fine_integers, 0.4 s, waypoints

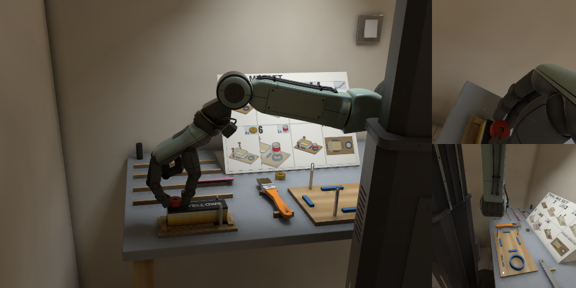R -3 484 74, -4 -1 -100, -14 99 0, 21, tips 19 34 149, 31 75 150, 8 75 150, -14 51 68. Base. Camera -764 297 472, 93 12 -33, 13 -99 1
-324,48430,7437,2106,-30986,91,2142,1930,3418,14892,3061,7454,14968,844,7485,15021,-1387,5147,6783,0,0,0

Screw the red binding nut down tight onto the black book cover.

-329,48336,7329,-4614,-30807,3,663,2128,4418,14681,2982,7087,14882,812,6814,14749,-1429,5222,6767,-22,-1,3
